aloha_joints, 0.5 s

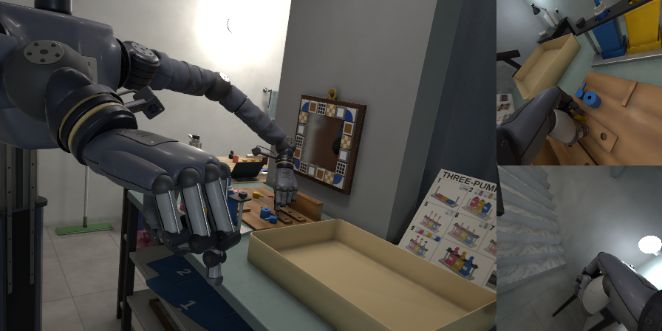R joints 94 62 -97 96 41 -40 61, 688 -332 296, 43 1 -90, 90 -1 43, 0, tips 21 44 80, 18 47 124, 6 44 75, -10 40 66, -22 39 60. L joints 60 82 -100 58 152 -62 -112, 381 594 34, 0 0 -100, -51 86 0, 13, tips 15 -27 124, 15 -67 126, 6 -43 74, -10 -40 66, -22 -39 60. Torso joints 787. Base. Camera 839 -593 456, -43 88 -22, 88 46 12
[1.055, 1.429, -1.745, 1.018, 2.657, -1.084, -1.957, 0.13, 0.015, -0.027, 0.124, 0.015, -0.067, 0.126, 0.006, -0.043, 0.074, -0.010, -0.040, 0.066, -0.022, -0.039, 0.060, 1.641, 1.078, -1.698, 1.682, 0.717, -0.703, 1.061, 0.00, 0.021, 0.044, 0.080, 0.018, 0.047, 0.124, 0.006, 0.044, 0.075, -0.010, 0.040, 0.066, -0.022, 0.039, 0.060, 0.787, 0.000, 0.000, 0.000]

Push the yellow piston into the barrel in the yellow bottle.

[1.055, 1.428, -1.744, 1.018, 2.656, -1.083, -1.957, 0.05, 0.015, -0.033, 0.124, 0.015, -0.060, 0.125, 0.006, -0.043, 0.074, -0.010, -0.040, 0.066, -0.021, -0.039, 0.059, 1.641, 1.077, -1.698, 1.682, 0.717, -0.704, 1.062, 0.00, 0.021, 0.044, 0.080, 0.018, 0.048, 0.125, 0.006, 0.044, 0.075, -0.010, 0.040, 0.066, -0.023, 0.038, 0.060, 0.787, 0.000, 0.000, 0.000]
